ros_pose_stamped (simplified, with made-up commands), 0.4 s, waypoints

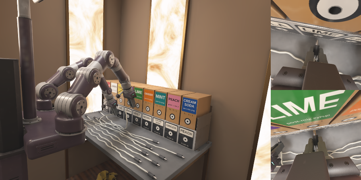R 602 7 177, 43 0 -90, 1 -100 0, 16. L 596 219 59, 41 1 -91, 1 -100 -1, 16. Base. Camera -192 -848 488, 68 72 -16, 73 -68 5
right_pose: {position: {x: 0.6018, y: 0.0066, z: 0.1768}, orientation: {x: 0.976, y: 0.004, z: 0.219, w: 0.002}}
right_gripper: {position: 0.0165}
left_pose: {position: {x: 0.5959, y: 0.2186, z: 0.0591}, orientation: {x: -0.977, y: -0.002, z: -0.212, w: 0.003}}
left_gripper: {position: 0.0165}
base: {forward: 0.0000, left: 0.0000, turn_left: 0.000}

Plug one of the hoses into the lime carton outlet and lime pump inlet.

right_pose: {position: {x: 0.6185, y: 0.0076, z: 0.1755}, orientation: {x: 0.976, y: 0.005, z: 0.219, w: 0.001}}
right_gripper: {position: 0.0003}
left_pose: {position: {x: 0.6120, y: 0.2190, z: 0.0591}, orientation: {x: -0.977, y: -0.003, z: -0.213, w: 0.004}}
left_gripper: {position: 0.0002}
